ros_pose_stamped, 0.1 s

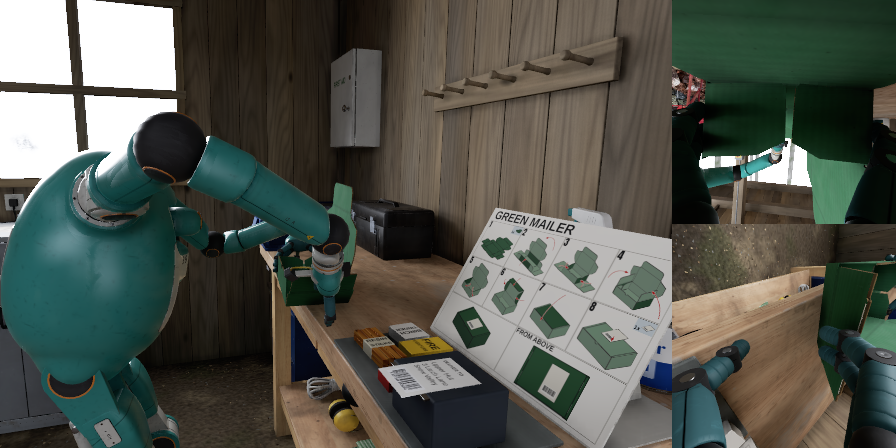R 443 -296 61, 16 63 -76, 6 76 65, 72, tips 0 -45 146, 12 44 147, -12 45 147. L 487 90 41, -10 -88 -47, 99 -11 -1, 126, tips 0 91 135, 12 -82 141, -12 -83 140. Base. Camera 187 -1156 375, 31 94 -16, 95 -31 1
right_pose: {position: {x: 0.4434, y: -0.2964, z: 0.0613}, orientation: {x: 0.058, y: 0.935, z: 0.343, w: 0.066}}
right_gripper: {position: 0.0721}
right_thumb: {thumb_x: 0.0000, thumb_y: -0.0450, thumb_z: 0.1457}
right_index: {index_x: 0.0115, index_y: 0.0438, index_z: 0.1466}
right_middle: {middle_x: -0.0115, middle_y: 0.0447, middle_z: 0.1468}
left_pose: {position: {x: 0.4870, y: 0.0902, z: 0.0411}, orientation: {x: 0.639, y: 0.573, z: -0.385, w: 0.340}}
left_gripper: {position: 0.1261}
left_thumb: {thumb_x: 0.0000, thumb_y: 0.0913, thumb_z: 0.1345}
left_index: {index_x: 0.0115, index_y: -0.0822, index_z: 0.1408}
left_middle: {middle_x: -0.0115, middle_y: -0.0827, middle_z: 0.1399}
base: {forward: 0.0000, left: 0.0000, turn_left: 0.000}

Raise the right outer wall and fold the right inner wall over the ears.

right_pose: {position: {x: 0.4461, y: -0.2720, z: 0.0756}, orientation: {x: 0.060, y: 0.928, z: 0.363, w: 0.064}}
right_gripper: {position: 0.0720}
right_thumb: {thumb_x: 0.0000, thumb_y: -0.0449, thumb_z: 0.1458}
right_index: {index_x: 0.0115, index_y: 0.0442, index_z: 0.1466}
right_middle: {middle_x: -0.0115, middle_y: 0.0452, middle_z: 0.1468}
left_pose: {position: {x: 0.4870, y: 0.0901, z: 0.0412}, orientation: {x: 0.638, y: 0.573, z: -0.385, w: 0.341}}
left_thumb: {thumb_x: 0.0000, thumb_y: 0.0848, thumb_z: 0.1384}
left_index: {index_x: 0.0115, index_y: -0.0774, index_z: 0.1430}
left_middle: {middle_x: -0.0115, middle_y: -0.0773, middle_z: 0.1425}
base: {forward: -0.0001, left: -0.0001, turn_left: 0.000}
